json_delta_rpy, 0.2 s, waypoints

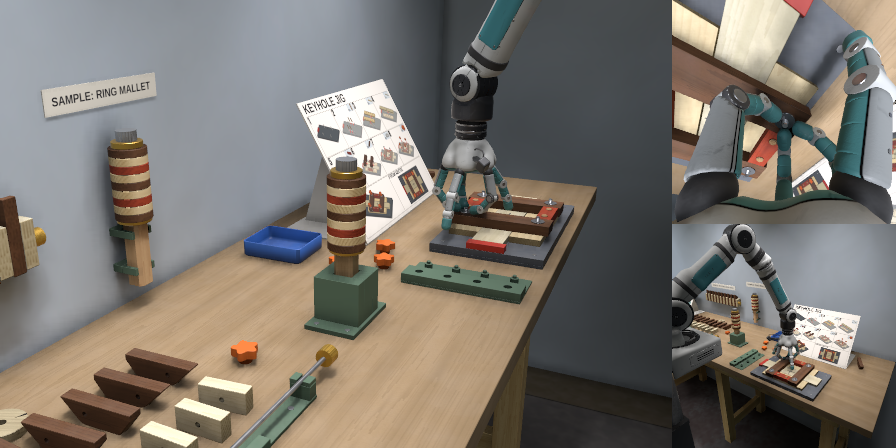R 526 -178 891, 0 1 -100, 91 -41 -1, 20, tips 0 -18 133, 93 -30 143, 11 15 133, -10 14 133, -93 -30 143. Base. Camera 182 1109 1309, 42 -85 -32, -90 -44 -1

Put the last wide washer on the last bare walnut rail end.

{"arm": {"position": {"x": 0.3, "y": -0.6, "z": -0.9}, "grip": 0.15, "thumb": {"thumb_x": 0.0, "thumb_y": -2.5, "thumb_z": 0.0}, "index": {"index_x": 2.4, "index_y": -1.0, "index_z": -1.5}, "middle": {"middle_x": 1.5, "middle_y": 1.4, "middle_z": 0.0}, "ring": {"ring_x": -1.6, "ring_y": 2.5, "ring_z": 0.0}, "little": {"little_x": -2.6, "little_y": -1.0, "little_z": -1.0}}, "base": {"forward": -0.1, "left": -0.2, "turn_left": 0.0}}
